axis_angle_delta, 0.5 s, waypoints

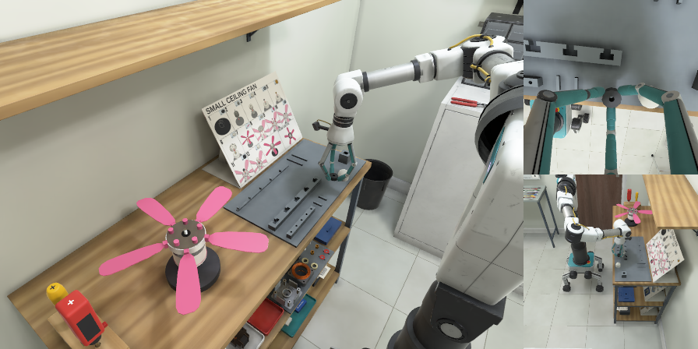R 419 -369 861, 0 0 -100, -40 -92 -1, 25, tips 0 -17 199, 17 9 199, -17 11 199. Base. Camera 95 470 1544, 47 -63 -61, -80 -60 0

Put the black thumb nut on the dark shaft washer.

position: 3.9 14.1 6.6; rotation: 0.00 0.01 1.00 42.0; gripper: 1.0; thumb: 0.0 0.9 -0.3; index: -1.4 -0.6 -0.5; middle: 1.3 -0.8 -0.5
base: 0.0 0.0 0.0
